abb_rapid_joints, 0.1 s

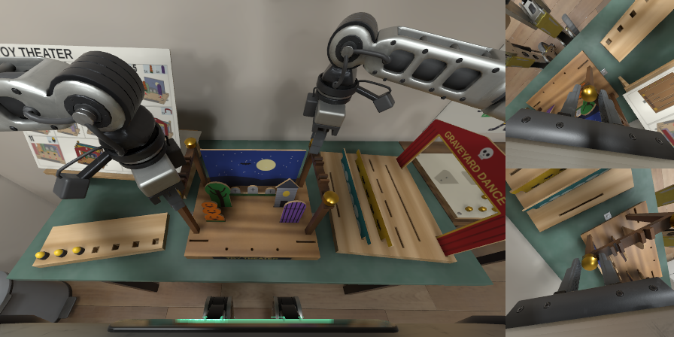R joints 85 40 -82 103 -93 96 168, 437 -149 218, 0 0 -100, -97 26 0, 34. L joints 94 50 -92 137 -87 89 -147, 293 152 219, 0 0 -100, 80 60 0, 34. Torso joints 425. Base. Head 0 52. Camera 115 0 530, 61 0 -79, 0 -100 0
T_ROB_R: MoveAbsJ [84.9,39.6,-81.9,103.3,-92.5,95.7,168.5], vmax, fine, tool0;
T_ROB_R: g_MoveTo 34.0;
T_ROB_L: MoveAbsJ [93.8,50.3,-91.5,136.9,-87.4,89.0,-147.0], vmax, fine, tool0;
T_ROB_L: g_MoveTo 33.7;
Set_torso [424.6];
Set_base [0.0,0.0,0.0];
Set_head [0.1,52.1];

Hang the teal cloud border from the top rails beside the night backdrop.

T_ROB_R: MoveAbsJ [86.8,39.5,-80.7,103.1,-90.6,97.7,168.0], vmax, fine, tool0;
T_ROB_L: MoveAbsJ [96.2,51.8,-89.1,137.0,-83.3,90.9,-145.7], vmax, fine, tool0;
Set_head [0.0,52.0];
